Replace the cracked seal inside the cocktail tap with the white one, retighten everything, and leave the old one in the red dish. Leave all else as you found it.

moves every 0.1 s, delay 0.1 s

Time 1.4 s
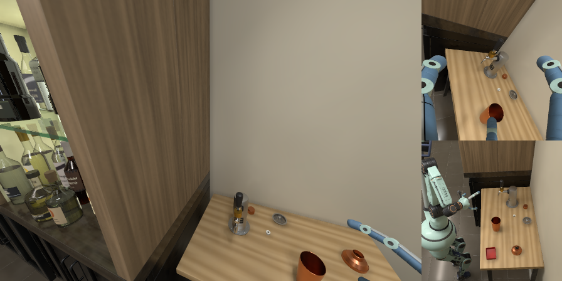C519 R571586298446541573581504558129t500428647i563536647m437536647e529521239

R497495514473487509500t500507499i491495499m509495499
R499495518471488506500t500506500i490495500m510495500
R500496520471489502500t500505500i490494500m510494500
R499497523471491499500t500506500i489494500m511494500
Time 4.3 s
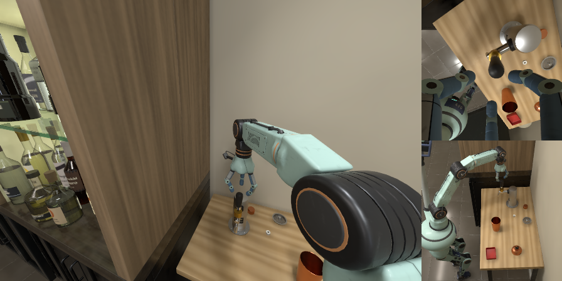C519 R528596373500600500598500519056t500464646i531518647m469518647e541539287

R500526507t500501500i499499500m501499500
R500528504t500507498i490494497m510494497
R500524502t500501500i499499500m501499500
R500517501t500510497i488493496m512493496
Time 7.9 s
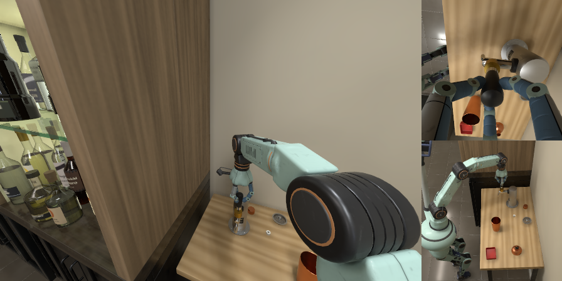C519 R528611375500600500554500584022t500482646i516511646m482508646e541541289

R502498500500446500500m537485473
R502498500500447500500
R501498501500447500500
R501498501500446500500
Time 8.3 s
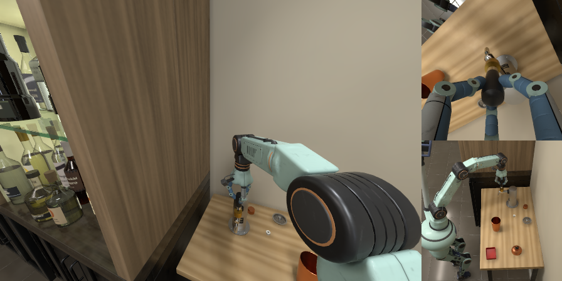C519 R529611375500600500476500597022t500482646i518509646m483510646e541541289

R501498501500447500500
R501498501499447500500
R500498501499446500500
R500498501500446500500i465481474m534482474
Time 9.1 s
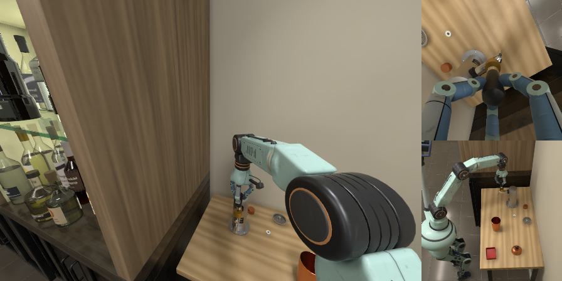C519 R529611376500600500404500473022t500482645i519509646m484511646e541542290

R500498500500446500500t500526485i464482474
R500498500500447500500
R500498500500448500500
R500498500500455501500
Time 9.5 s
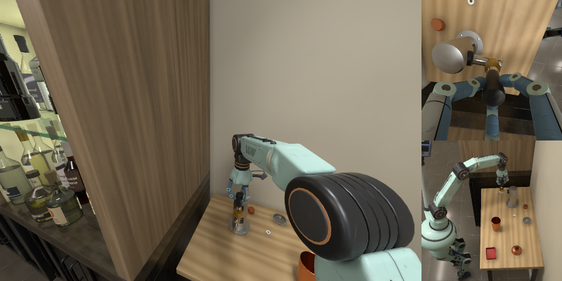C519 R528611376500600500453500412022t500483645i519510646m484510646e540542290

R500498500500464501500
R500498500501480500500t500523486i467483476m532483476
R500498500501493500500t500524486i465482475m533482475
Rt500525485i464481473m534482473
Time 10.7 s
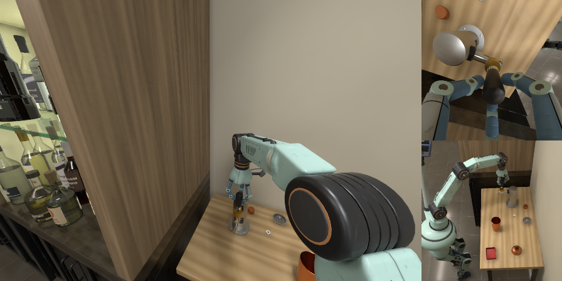C519 R528611376500600500436500423033t500477646i522513647m479513646e540542290

R500500499500556499500i501501500m498501500
R500500500500555500500
R501500500500556500500i499500500
R501501500500555500500t500500501
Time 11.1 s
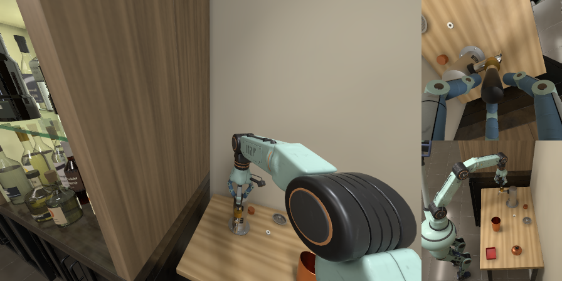C519 R528610376500600500400500497037t500474646i524514647m477514646e540541290

R500500500500555500500
R500500500500556500500
R500500500500555500500
R500500500500555500500
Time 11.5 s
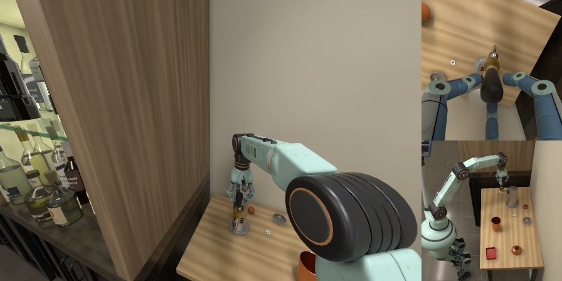C519 R528611376500600500430500571037t500474647i523513646m477514646e540541290

R500500499500556500500
R500500499500555500500
R500500500500555500500
R500500500500555500500
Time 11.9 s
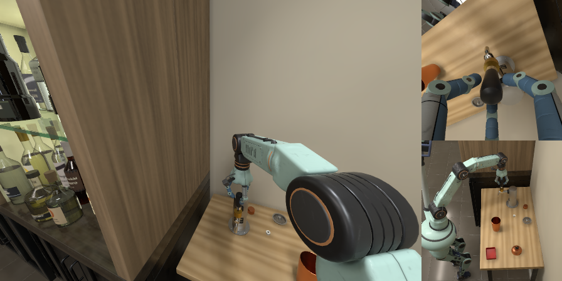C519 R528611376500600500505500600037t500474647i523513646m477514646e540541290

R500500500500556500500
R500500500500556500500
R500500500500556500500
R500500500500556500500
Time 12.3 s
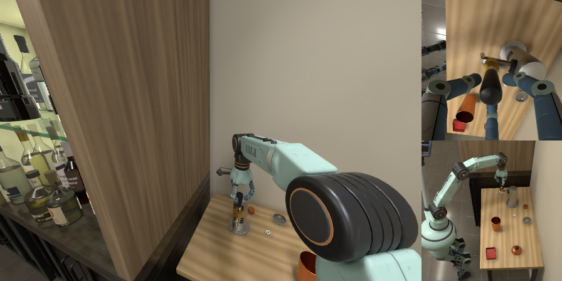C519 R528611376500600500579500562037t500474647i523513646m477514646e541541290

R500500500500554500500
R500500499500555499500
R500500499500555499500
R500500500500556500500t500501500m500499500
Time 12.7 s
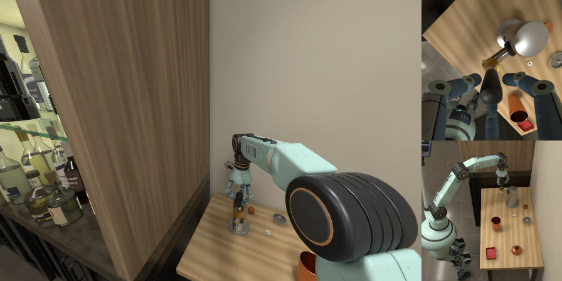C519 R528611375500600500599500484037t500474647i523513646m477514646e540541290

R500500500500556500500t500505498i494497498m505496498
R500500500500554500500t500505500i496498500m503498500
R500500500500550500500t500505500m503498500
R500500500500544499500t500503501i498498501m502499501
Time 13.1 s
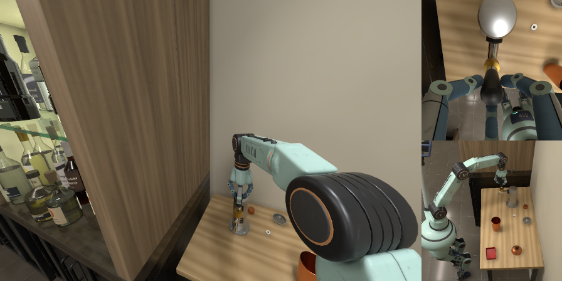C519 R528611375500600500557500418029t500478647i520512646m480511646e541541290

R500500500500522499500t500499500i497498501m503498501
R501500500500497500500i496498500m504498500
R501500500500471500500t500505498i496498498m504498498
R500500500500453500500t500512496i489494494m511494494
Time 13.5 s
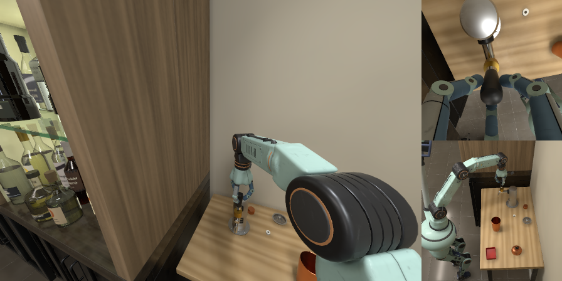C519 R528611375500600500556500417027t500477647i518511647m481510647e540541290

R500500500500445501500t500514495i488492493m514493493
R500500500500444501500t500514494i486490492m515492492
R500499500500444500500t500514494i485489491m517491491
R500499500500444500500t500516493i483488490m519491490
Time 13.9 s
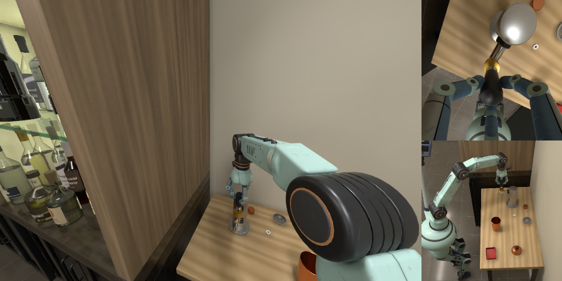C519 R528611375500600500599500485024t500480647i517511646m482510646e540541290

R500499500500444500500
R501499499500444500500
R501499500500444500500
R501499500500445501500
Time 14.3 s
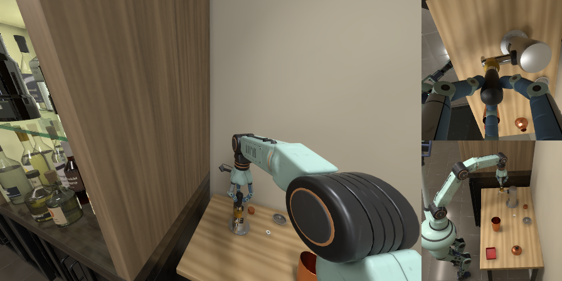C519 R528611375500600500577500564024t500480646i517511646m482510646e541541290

R501499500500445501500
R501499500500445500500
R500499500500445500500
R500499500500445500500
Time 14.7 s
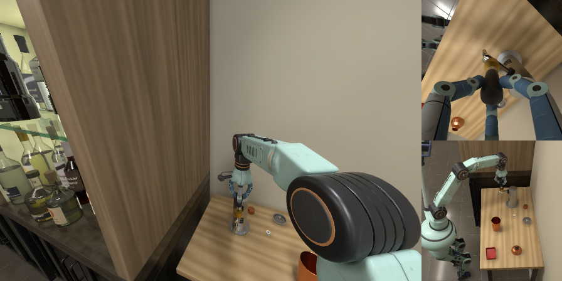C519 R528611375500600500506500600024t500480646i517511646m482510646e541541290

R501499500500444500500
R501499500500444500500
R500499500500444500500
R500499500500445500500
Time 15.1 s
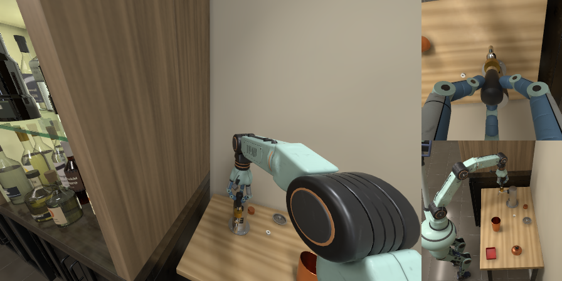C519 R528611375500600500430500571024t500480646i517511646m483510646e541541290

R500499500500445500500
R500499500500444500500
R500499500500444500500
R500499500500445500500
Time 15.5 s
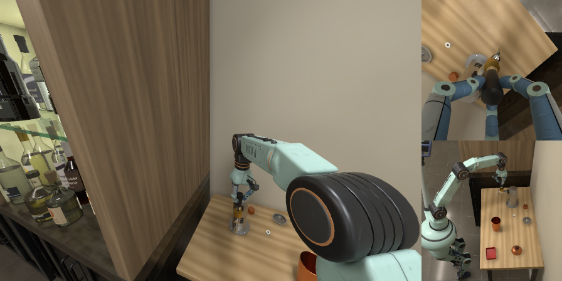C519 R528610375500600500400500495024t500480646i517511646m483510646e541541290

R500499500500445500500
R500499500500445500500
R500499500500445501500
R500499500500445501500
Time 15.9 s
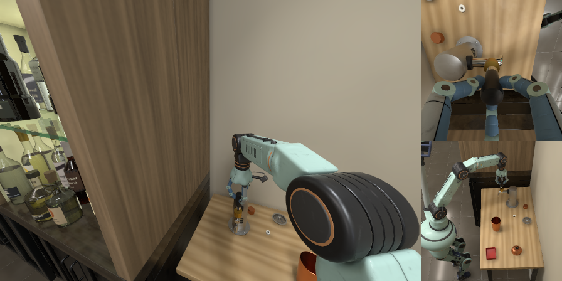C519 R528610375500600500436500423024t500480646i517511646m482510646e541541290

R500499500500448500500
R500499500500455500500
R500499500500473500500
Ri484487490m518492490
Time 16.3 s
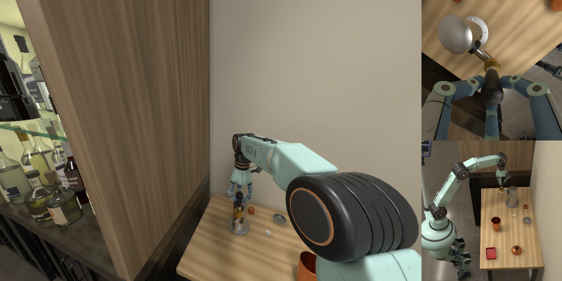C519 R528610375500600500493500400024t500480646i517511646m482510646e541541290

hold
R500499500500500500500
R500499500500501500500t500512494i487491493m514493493
R501499499500505500500t500504498i495497498m505498498
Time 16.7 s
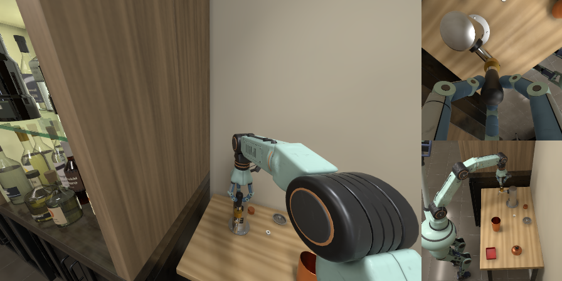C519 R528610375500600500494500400024t500480646i517511646m483511646e541541290

R501499499500513500500t500499500i501501500m499500500
R500500500500530500500t500497500i502502500m497501500
R500500500500547500500t500495500i504503500m496502500
R500500500500553500500
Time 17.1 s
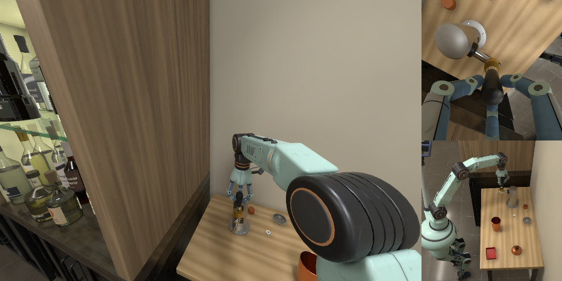C519 R528610375500600500453500412030t500477647i520512646m480512646e541541290

R500500500500556500500i502501500
R500500500500556500500i501500500
R500500500499555500500t500499500i501500500m499500500
R500500500499555500500
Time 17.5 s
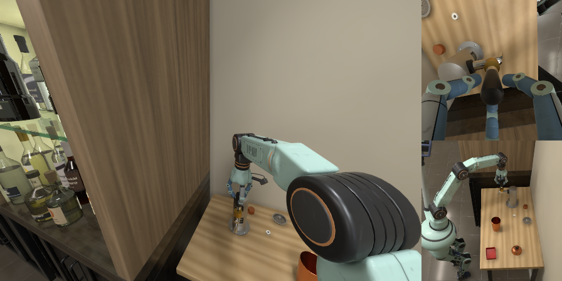C519 R528610375500600500403500476035t500474647i522513646m478513646e541541290

R500500500500555499500i501500500m499500500
R500500500500555499500
R500500500500556500500
R500500500500555500500
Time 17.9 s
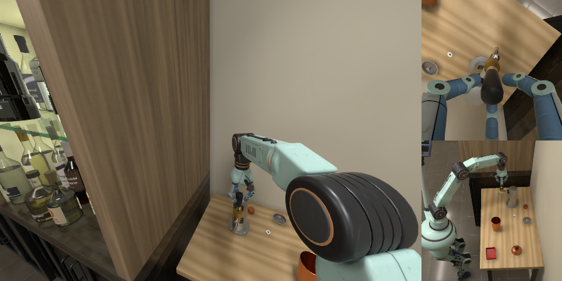C519 R528610375500600500417500556037t500474647i523514646m477513646e541541290

R500500500500555500500
R500500500500555500500
R500500500500556500500
R500500500500555500500
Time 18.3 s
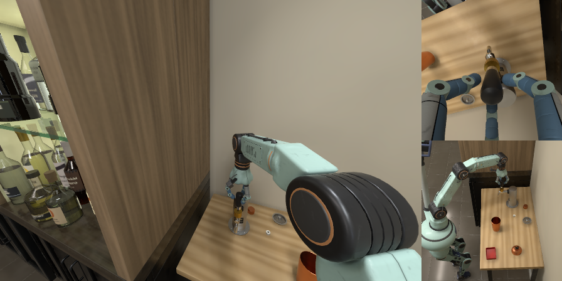C519 R528610375500600500485500599037t500474647i523514647m477513646e541541290

R500500500500556499500
R500500500500556499500
R500500500500556500500
R500500500500555500500
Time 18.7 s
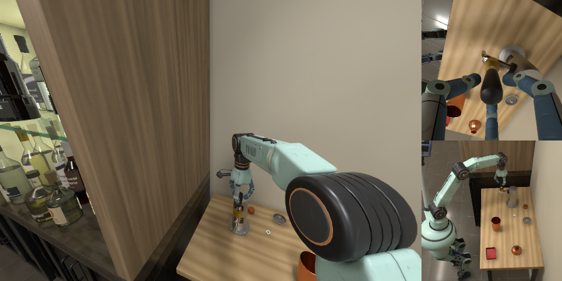C519 R528610375500600500563500577037t500474647i523514646m477513646e541541290

R500500500500555500500
R500500500501555500500
R500500500500555499500
R500500500500555499500
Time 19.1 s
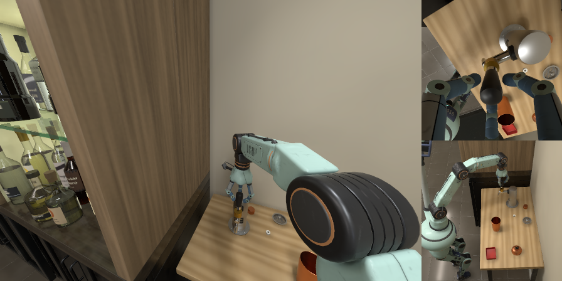C519 R528610375500600500600500505037t500474647i523514646m477513646e540541290

R500500500500555500500t500501500i500499500
R500500500500554500500t500505498i494496498m506497498
R500500500500555500500t500505500i496498500m504498500
R500500500500552499500t500504500i496498500m503498500
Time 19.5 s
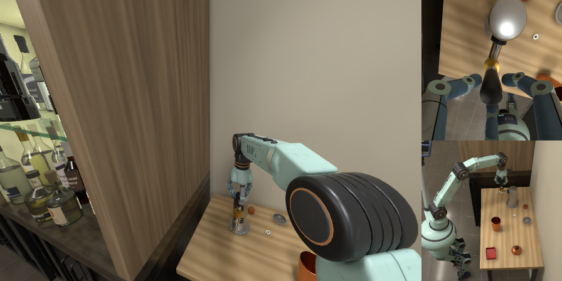C519 R528610375500600500571500430029t500477646i519511646m480512646e541541290

R500500500500544499500t500503501i498499501m499500501
Rt500499500i496498500m498500500
R500500500500496500500t500501500i499500500m500499500
R500500500500471500500t500506498i493496497m507496497
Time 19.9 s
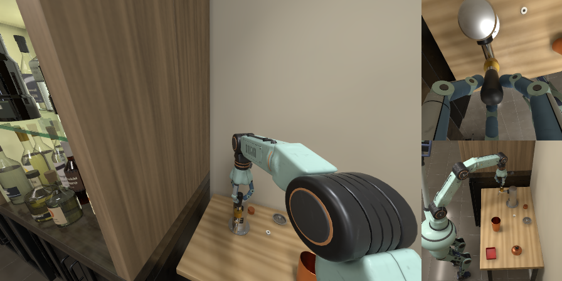C519 R528610375500600500544500410029t500478647i518511647m479512646e540541290

R500500500500453501500t500510496i490494494m512493495
R500500500500446501500t500508497i491494495m510495496
R500499499500445500500t500509496i490493494m511494495
R500499499500445500500t500510495i489492494m512494494
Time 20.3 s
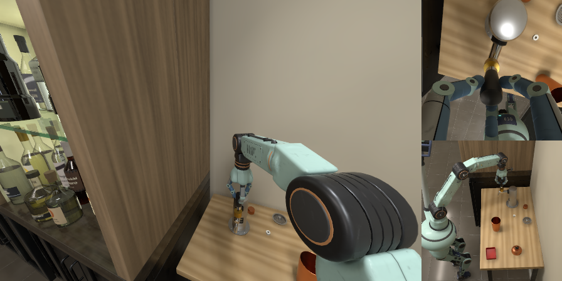C519 R528610375500600500594500465025t500479646i517511646m481510646e540541290

R500499500500445500500t500512495i487491493m514493493
R500499500500444500500t500513494i485489491m516492492
R500499499500445501500t500514493i483488490m517491491
R501499499500444501500
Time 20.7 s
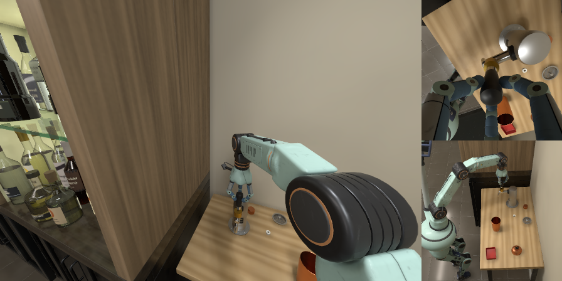C519 R528610375500600500589500546024t500480646i517510646m482510645e541541290

R501499500500445500500
R500499500500445500500
R500499500500444500500
R501499500500444500500
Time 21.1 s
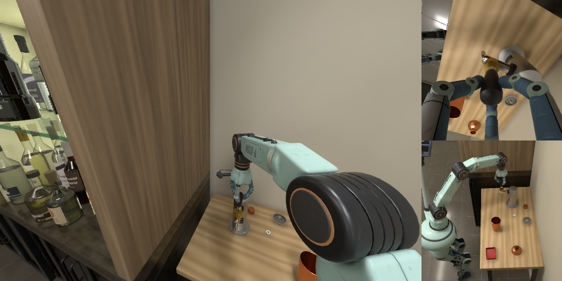C519 R528610375500600500525500597024t500479646i517510646m482510645e541541290

R501499500500445500500
R501499500499445500500
R501499500499445500500
R501499500500445500500
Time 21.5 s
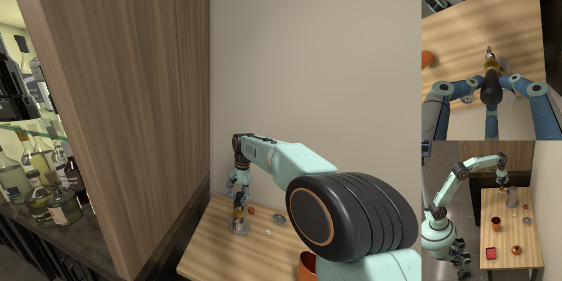C519 R528610375500600500445500584024t500479646i517510646m483510645e541541290

R501499500500445500500
R501499500500445500500
R501499500500445501500
R501499500500445501500
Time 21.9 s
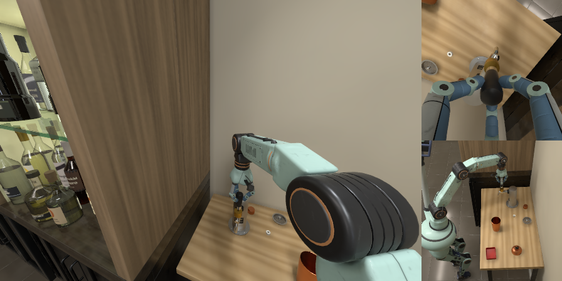C519 R528610375500600500401500516024t500480646i517510646m483510645e541541290

R500499500500445500500
R500499500500445500500
R500499500500443500500
R500499501500445500500
